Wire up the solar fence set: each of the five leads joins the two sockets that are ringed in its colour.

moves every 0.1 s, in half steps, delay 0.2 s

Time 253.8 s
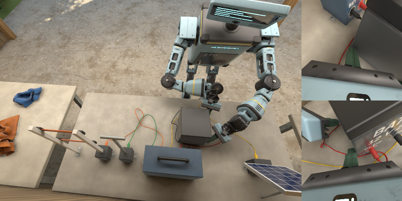C560 R587736348475572435408504539000e528711409 L582740314436572474465502594000e671688381

hold
R470496501 L469502515
R485498501e511492490 L481502511
R497498499 L493500508e504498498
R511500499 L507500506e515496495
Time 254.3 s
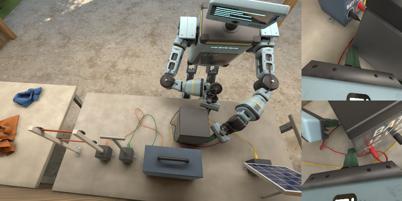C560 R585736348474572435409504541000e527711410 L580740315435572475465502594000e669688382

R530500497 L523500502
R542500495 L539500497
R531498494 L531500496
hold
L498500501
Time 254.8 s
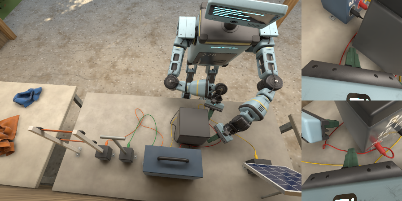C560 R592736347470571436410502544000e535710407 L585740315434571476466501594000e675688381

hold
R502498504500500500531 L504498500502500499531
R510486515504496498500 L522490500501496497500
R513474532505490497500 L545480505501492497500
R497464555508484498500 L569470518502490495500
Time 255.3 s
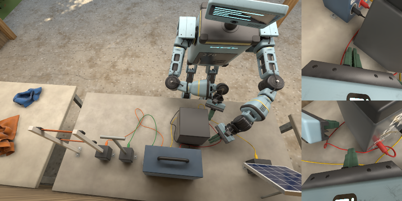C560 R593736348470571436410502544000e537710406 L587740315435572476466500594010e677688381

R474460575510480498500e445490515 L583466529506488493500e598452500
R453458578512478497500e420472518 L588462536506486493500
R440458573512478497500e404446517 L588464540505486491500
R433460568513478498500e394422524 L587466543505488491500
R427462561513478498500e389408537 L588466545506488493500
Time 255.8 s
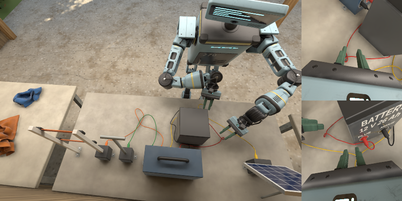C560 R587725365484577438404502528029e526707408 L607732321442576471455500589031e699678381

R422460555514480498500e392414556 L586464545506486493500
R418462552515480499500e398436575 L587470547507486492500
R417460544513478500500e406448591 L587466547507486492500
R414462539513478500500 L587468547507486492500
R413462535513478500500 L585466548506486493500
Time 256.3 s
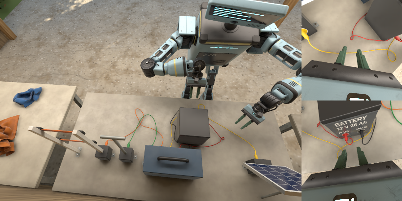C560 R566714380497584446400501508031e497687421 L631722333452581467444500583031e722667389

R411460531512480501500 L585466548506486493500
R410460530512480501500 L588466549507486492500
R409462528512478503500 L588466549507486492500
R408462526512478503500 L585466548508486494500e557486564
R411464527512478503500 L585468548508486494500e551488564
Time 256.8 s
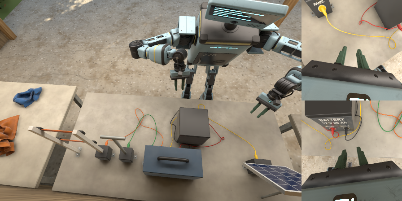C560 R542703389506590456401501487031e478675452 L655713347462586466433500574031e741662403

R422468526511480504500 L586468550508486494500
R435474522508484503500 L588466549508486494500
R453484518505490502500 L588468549508488494500
R468492513504494503500 L586468550508488494500
R484498508504496503500 L586468550510486493500
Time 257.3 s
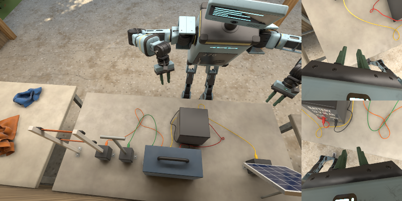C560 R520695396511593466405501470031e474668474 L678704360472590467424500564031e755661422

R495500503 L585468548510486493500
L576474543508488494500
L564478536505490497500
L546484527505494497500
L530490517504496498500
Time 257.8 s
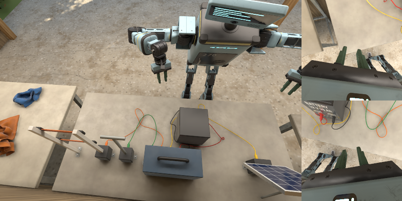C560 R517694397511594468405500468031e474667478 L700696373480593470416500555031e763665441

L515496508
hold
L502500499
hold
hold
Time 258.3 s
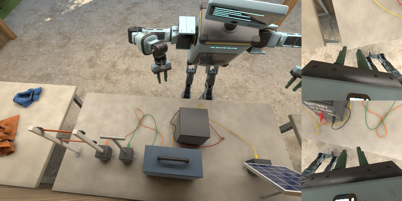C560 R517694397511594468405500468031e474667477 L706694376482594471415500552031e765667447

hold
hold
hold
hold
hold
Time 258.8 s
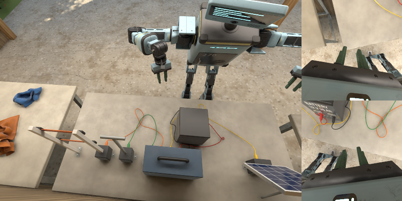C560 R517694397511594468405500468031e474667477 L706694376482594471415500552031e765667447

hold
hold
hold
hold
hold
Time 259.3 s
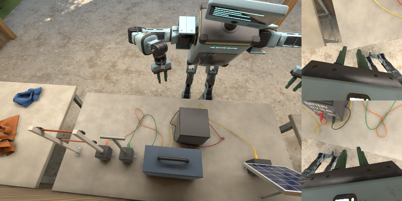C560 R517694397511594468405500468031e474667477 L706694376482594471415500552031e765667447

done
